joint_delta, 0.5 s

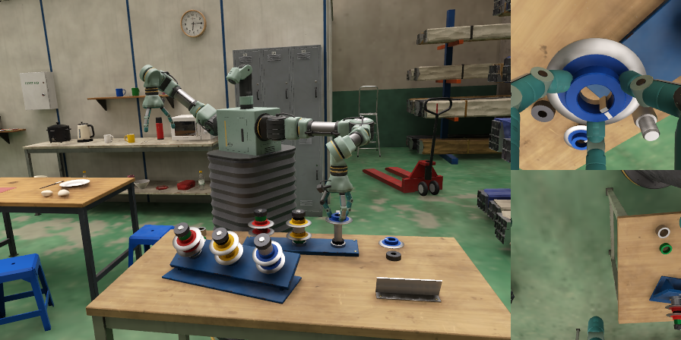R joints -28 133 56 111 -85 111 107, 373 -256 463, 0 0 -100, 0 100 0, 142, tips 0 -82 147, 71 41 147, -71 41 147. L joints 90 113 -97 104 -123 100 -109, 194 639 171, 0 0 -100, 35 -94 0, 45, tips 0 30 145, 26 -15 145, -26 -15 145. Torso joints 440. Base. Camera 1341 1416 647, -68 -70 -21, -71 70 -5

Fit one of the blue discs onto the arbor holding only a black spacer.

R497501500499500498502500 L513633525668466563614485t500475489i470519482m530517483 T501 B500500500
